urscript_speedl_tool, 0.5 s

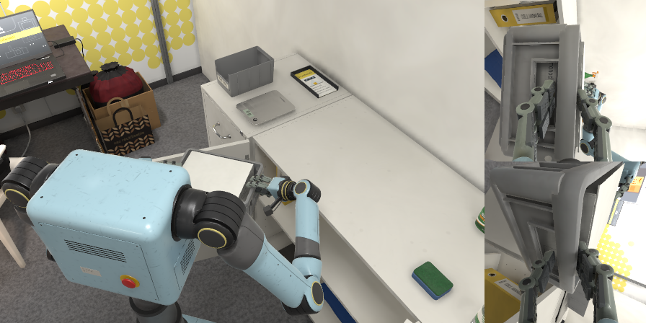R -6 1075 954, -70 45 55, -47 -88 12, 30. L -277 1074 1044, 98 19 11, 20 -98 -6, 30. Camera 1987, -3 71 71, 100 4 0

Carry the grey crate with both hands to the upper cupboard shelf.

speedl(in_tool([0.017, -0.081, 0.040, 0.00, 0.00, 0.00]), a=5) # right
rq_move(254) # right
speedl(in_tool([-0.009, -0.090, 0.018, 0.00, 0.00, 0.00]), a=5) # left
rq_move(255) # left
